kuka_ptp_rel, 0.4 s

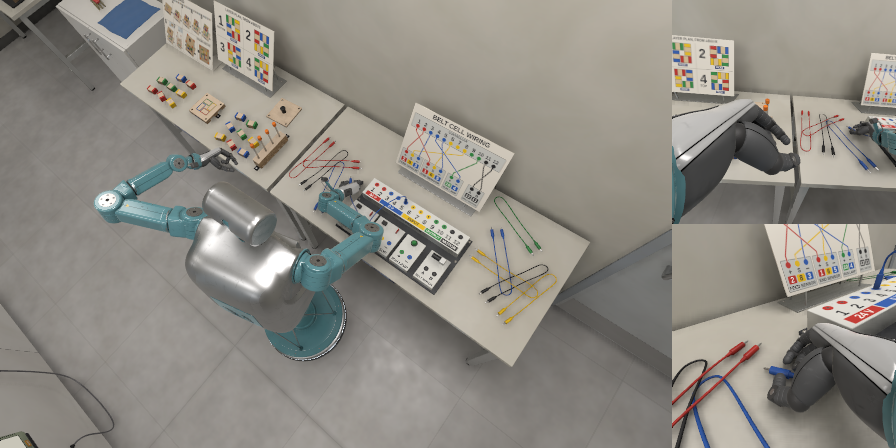R joints 61 21 -90 88 -2 -84 164, 594 -99 823, 67 33 -67, 44 -90 -1, 9, tips 18 29 107, 18 64 107, 6 43 74. L joints 64 113 -68 131 129 -25 16, 377 323 1060, 6 -70 -71, -100 -9 0, 9, tips 15 -29 125, 15 -64 126, 6 -44 75. Torso joints 298. Base. Camera -159 -583 2387, 31 27 -91, 41 -90 -13

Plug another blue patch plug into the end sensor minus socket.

R: PTP_REL {A1 -2.02, A2 -0.87, A3 2.26, A4 -2.25, A5 -1.73, A6 1.54, A7 -1.59}
R: GRIP(9.2)
L: PTP_REL {A1 -0.16, A2 -0.19, A3 0.13, A4 -0.14, A5 -0.16, A6 0.01, A7 0.16}
L: GRIP(9.3)
